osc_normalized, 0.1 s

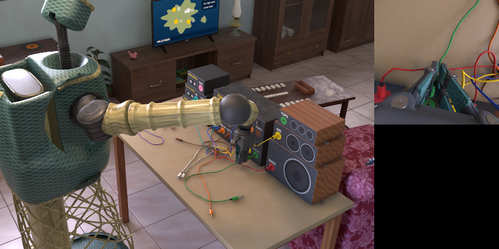R 727 -318 57, -1 0 -100, 8 100 0, 6. Base. Camera -526 -1670 1350, 49 70 -52, 83 -56 1

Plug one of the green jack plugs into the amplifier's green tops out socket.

[0.018, -0.001, 0.001, 0.000, 0.000, 0.000, 1.00, 0.000, 0.000, 0.000]
